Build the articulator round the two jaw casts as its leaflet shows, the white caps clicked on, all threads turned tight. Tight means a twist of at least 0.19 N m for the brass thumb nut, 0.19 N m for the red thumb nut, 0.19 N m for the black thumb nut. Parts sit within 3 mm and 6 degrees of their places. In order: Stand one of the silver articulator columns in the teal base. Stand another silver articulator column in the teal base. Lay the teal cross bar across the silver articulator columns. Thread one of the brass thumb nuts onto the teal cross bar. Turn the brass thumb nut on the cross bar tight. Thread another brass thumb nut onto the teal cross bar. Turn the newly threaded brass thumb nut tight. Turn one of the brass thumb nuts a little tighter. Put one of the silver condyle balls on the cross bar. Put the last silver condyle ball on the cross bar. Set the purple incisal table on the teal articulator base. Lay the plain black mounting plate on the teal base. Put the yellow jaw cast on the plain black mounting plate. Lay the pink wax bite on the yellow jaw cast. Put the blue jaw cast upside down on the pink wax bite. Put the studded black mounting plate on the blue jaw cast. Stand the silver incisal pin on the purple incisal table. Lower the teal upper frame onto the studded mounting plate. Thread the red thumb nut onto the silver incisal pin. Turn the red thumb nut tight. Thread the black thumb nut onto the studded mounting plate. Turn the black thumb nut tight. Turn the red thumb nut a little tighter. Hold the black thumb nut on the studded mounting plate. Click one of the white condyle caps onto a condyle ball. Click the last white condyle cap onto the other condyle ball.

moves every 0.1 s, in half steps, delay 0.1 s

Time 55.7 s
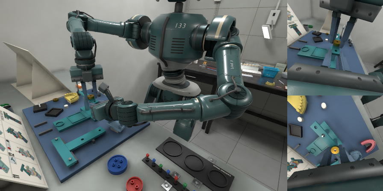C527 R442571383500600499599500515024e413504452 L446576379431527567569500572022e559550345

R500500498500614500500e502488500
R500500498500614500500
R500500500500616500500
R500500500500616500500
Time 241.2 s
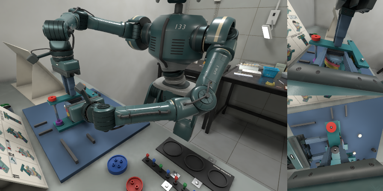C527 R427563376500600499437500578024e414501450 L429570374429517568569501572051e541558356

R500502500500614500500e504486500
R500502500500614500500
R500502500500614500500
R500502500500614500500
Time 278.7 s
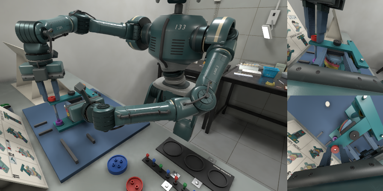C527 R415564365500600499599500511026e419504440 L429570374429517569570500571051e541558356

R500504500500618500500e502490500
R500502502502616500500
R500502500500618500500
R500502500500618500500
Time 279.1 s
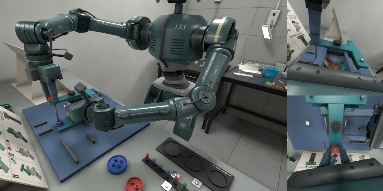C527 R415564365500600499574499433025e419503440 L430570374429517569570500572051e541557356

R500502500500616500500e504488498
R500500500500618500500
R498500500500618500500
R498500500500616500500
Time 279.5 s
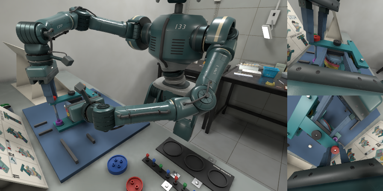C527 R415564365500600499501499400026e420500440 L429570374430517569570501571051e540557357

R500500500500618500500
R500500500500616500500
R500500500500616500500e508484495
R498500500500618500500
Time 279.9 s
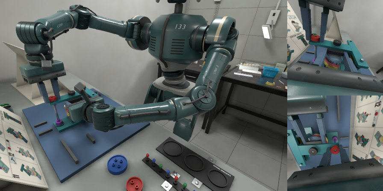C527 R415565365500600499426499432026e421498439 L429570374430517569570500571051e540557357

R500500500500610500500
R500500498500570498500
R500500498500528498500
R500500500500506500500
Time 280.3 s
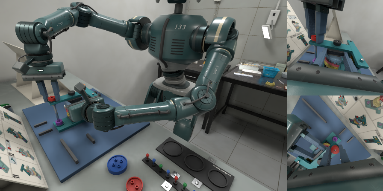C527 R415565365501600499402500478025e422497439 L429570374430517569570500571051e541557356

hold
hold
R500500500500502500511 L498502498500498500510
L498502498500498500505
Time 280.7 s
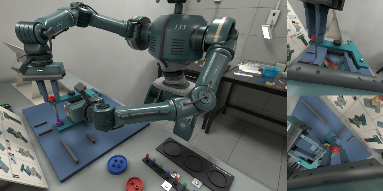C527 R415564365500600499402500478030e422497439 L429570374429517569570501572054e541558356

hold
L500498502
R500498500
R500484500500496500500
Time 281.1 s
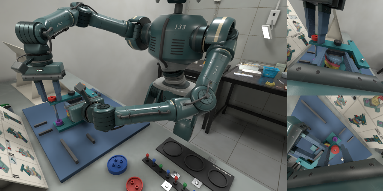C527 R415564365500600499402500479036e422497439 L429570374429517568569501572056e541558356

R502468502500488500500
R507464507500458500500
R514470515500422500500
R516480518500398500500
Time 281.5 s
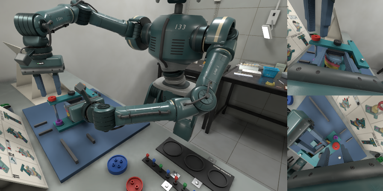C527 R417558366500600499413500451036e421494441 L429570374429517568569501572056e541558356

R518486520500392500500
R518492518500390500500
R518496518500388500500
R520500520500388500500e490500519
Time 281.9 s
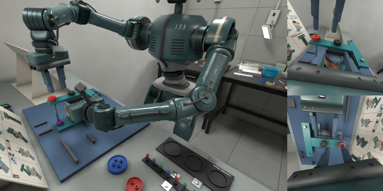C527 R421556370500600499475499403036e418495445 L429570374429517568569501572056e541558356

R518502520500388500500
R518502520500390500500
R518508520500390500500
R518518518500394500500
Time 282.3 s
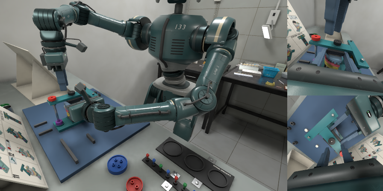C527 R425556374500600499553499415036e416496449 L429570374429517568569501572056e541558356

R516526516500406500500
R511534509500442500500
R504538504500478500500
R500526500
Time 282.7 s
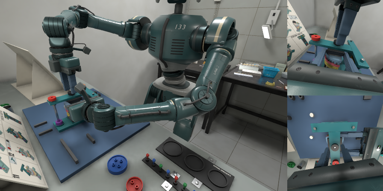C527 R427563377500600499584500446036e414500451 L429570374429517568569501572056e541558356

hold
hold
hold
R500500500 L500500500500500500460
L500500500500500500460
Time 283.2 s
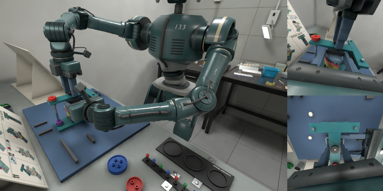C527 R427564376500600499584500446036e414500451 L429570374429517568569501572056e541558356

L500500500500500500460
L500500500500500500490
L500500500500500500490
L500500500500500500490
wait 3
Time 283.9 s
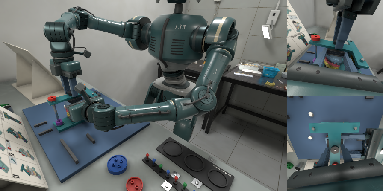C527 R427564377500600499584500446036e414500451 L429570374429517568569501572051e541558356

hold
R500500500500500500464
hold
hold
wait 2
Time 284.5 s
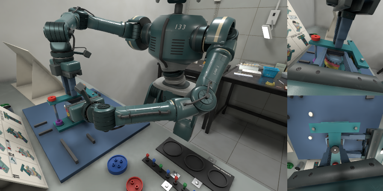C527 R427564377500600499584500446025e414500451 L429570374429517568569501572051e541558356

hold
R500500500500526500500e504490496
R500500500500572500500
R500500500500608500500
R500500500500620500500
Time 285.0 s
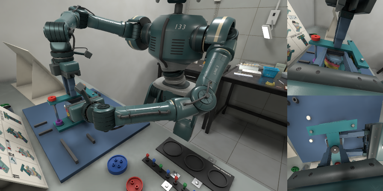C527 R427564377500600499562499422025e415499450 L429570374429517569570501572051e541558357

R500500500500622500500
R500500500500622500500e506484497
R502500500500622500500
R500500498500622500500
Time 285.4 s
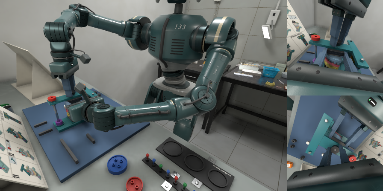C527 R427564377500600499481499402026e416496450 L429570374429517569570501572051e541558357

R500500498500624498500
R500500500500622500500e508480497
R500498500500596500500
R500498500500550500500
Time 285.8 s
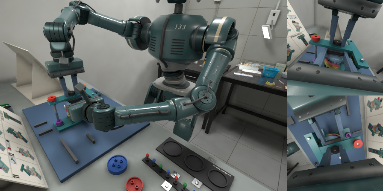C527 R427564377500600500413500450026e417493449 L429570374429517569570501572051e541557357

hold
hold
hold
hold
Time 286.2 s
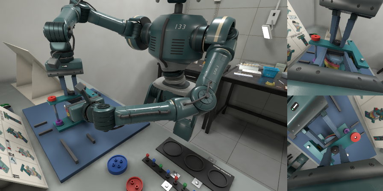C527 R427564377500600499408500462024e417492449 L429570374429517568569501572051e541558357

hold
hold
hold
R502498500500500500512 L500500498500500500513
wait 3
R498490502 L508498495
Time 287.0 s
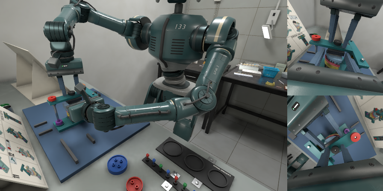C527 R427564377500600499408500462036e417492449 L429570374429517568569501572064e541557357

R498474504 L518496484
R501462530500494500500 L540492463
R502464576500486500500 L564484443500500498500
R500480613500480500500 L589476434495498492500e585482450
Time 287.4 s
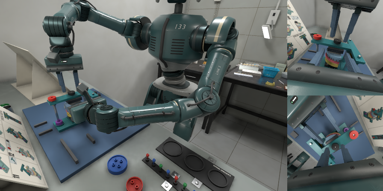C527 R427559381500600499409500459036e415489457 L435569368429517568569501572064e548558352

R500506631500478500500 L604470440486496483500e606464440
R502540625500478500500 L615470447481494476500e614450443
R502574610502480500500 L620468453477494472500
R503600580502486500500 L620468459475494471500
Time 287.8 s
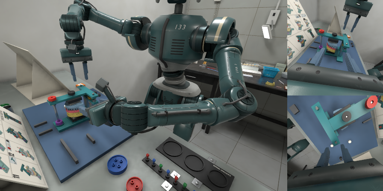C527 R427562407500600498416499445036e410494481 L458563356430533563566499575064e571548341

R503618544502492500500e484562522 L622468460474494469500
R502606518e487558495 L622470460474492469500
R501576506e491544493 L617472463474492469500
R500542500e495528494 L597474471479494472500
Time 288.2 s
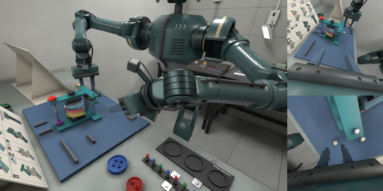C527 R428585415500600500419500441036e408505483 L483557347436559550562500579064e593534338

R500516500e498516498 L568480480486496481500
R498504498 L537490490491498489500
L514498496
R500500500 L502500500
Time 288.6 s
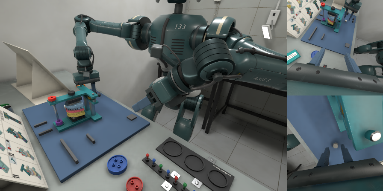C527 R427588415500600499419499441036e407507483 L496553344442570541559501581064e599529339

hold
hold
R500514500
R498528500
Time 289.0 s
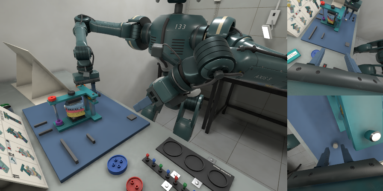C527 R427589415500600499419499441036e407508483 L496553344443571542559501581064e599529338

R498532500
R500524500
hold
R500504500
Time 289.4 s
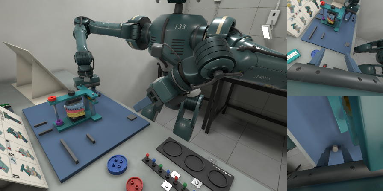C527 R427594415500600500419500441036e407510481 L496553344443571542559501580064e599529338

hold
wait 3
R500500500500500500464
hold
hold
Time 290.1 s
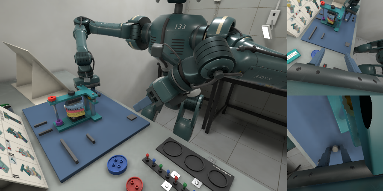C527 R427594415500600499419499441022e407510481 L496553344443571542559501580064e599529338

hold
hold
hold
R500490500
R500476500
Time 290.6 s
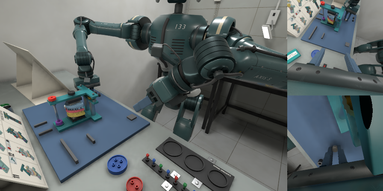C527 R427594415500600500419499441017e407510481 L496553344443571542559501580064e599529338

R500450500
R500418500
R503394492500496500500e506460517
R510382479500492500500e508452499
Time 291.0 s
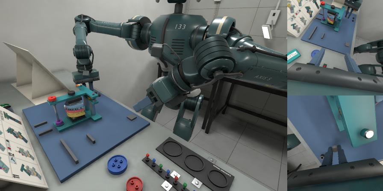C527 R427581415500600499419499441017e408504485 L496553344443571542559501580064e599529338

R521392457500484500500e509450469
R535410432502474500500
R546434410502466500500
R555458397500460500500
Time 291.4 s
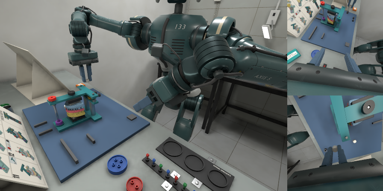C527 R433560404500600500429499430017e410494472 L496553344443571542559501580064e599529338

R559484395498458500500
R555504399498460500500
R543516419500468500500
R528522447500478500500
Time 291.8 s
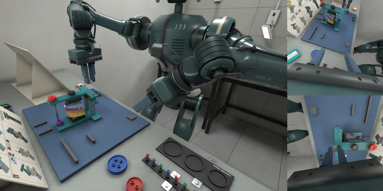C527 R445557383500600500452500412017e417493450 L496553344443571542559501581064e599529338

R513520474498490500500 L500500500
hold
R498504500
hold
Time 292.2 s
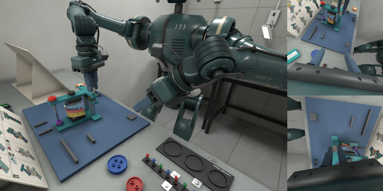C527 R447560378499600499458499409017e418495447 L496553344443571542559501580064e599529338

hold
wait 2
R500502500
hold
hold
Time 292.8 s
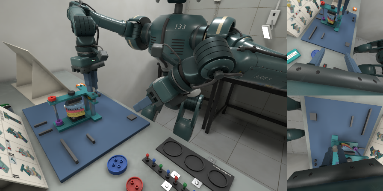C527 R447560378499600499458499409017e418495447 L496553344443571542559501581064e599529338

hold
R500504500
R500510500
R500514502
R500514500
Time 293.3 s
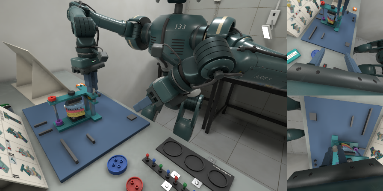C527 R447561378500600499458499409017e418496447 L496553344443571542559501581064e599529338

R500512500
R500510500e502498498
hold
hold
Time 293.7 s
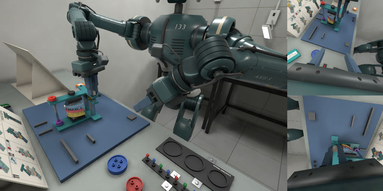C527 R447564378499600499458499409017e418496446 L496553344443571542559501581064e599529338

R500500500500500500510
R500500500500500500506
hold
hold
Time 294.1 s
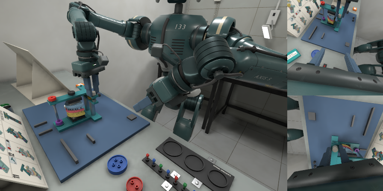C527 R447564378499600499458499409023e418496446 L496553344443571542559501580064e599529338

hold
R500492500
R500484500
R500482500
R500488502
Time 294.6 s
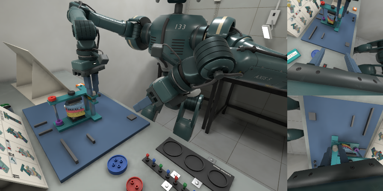C527 R447562378499600499458499409023e418495447 L496553344443571542559501580064e599529338

R506494513
R513498525
R510506521
R505514508
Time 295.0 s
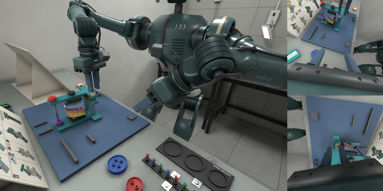C527 R449561382499600499458499409023e417494449 L496553344443571542559501580064e599529338

R500520500
R500522500
R500530502
R498534500
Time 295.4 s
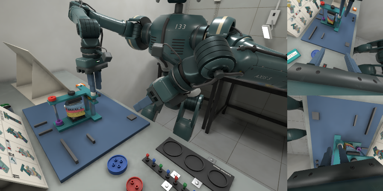C527 R449562382499600498458498409022e417495449 L496553344443571542559501580064e599529338

R498534502
R498532502
R498518502 L498502496
R498504502
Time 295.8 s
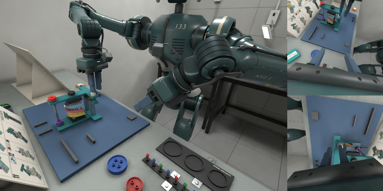C527 R449562382498600497458497409022e417495449 L496553344443571542559501580064e599529339

R498496500
R498490498
R492490485
R489496475
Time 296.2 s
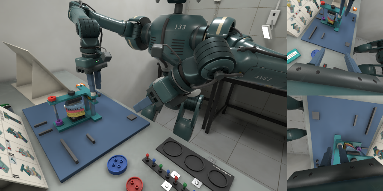C527 R449561382499600499458499409023e417494449 L496553344443571542559501581064e599529338

R492506479
R497512492
R500516500
R500516500
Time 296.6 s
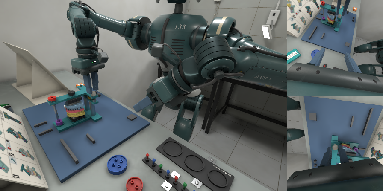C527 R447562378500600500458499409023e418496446 L496553344443571542559501581064e599529338

R500512500
hold
hold
hold
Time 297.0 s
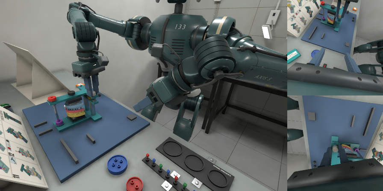C527 R447564378499600499458499409023e417496446 L496553344443571542559501580064e599529338

R500500500500500500477
hold
hold
hold
R500498500
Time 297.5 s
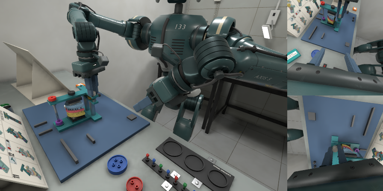C527 R447564378499600499458499409017e417496446 L496553344443571542559501580064e599529338

R500494500
R500492500
hold
hold
hold
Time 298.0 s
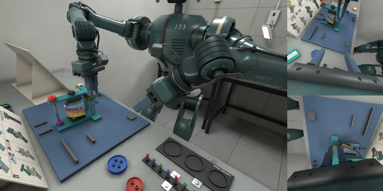C527 R447563378500600499458499409017e417496446 L496553344443571542559500580064e599529338

R500496500
R500494500
R502494500
hold
hold
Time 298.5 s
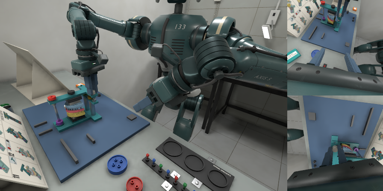C527 R447563378499600499458499409017e418496446 L496553344443571542559500580064e599529338

hold
hold
R500504500
R500510500
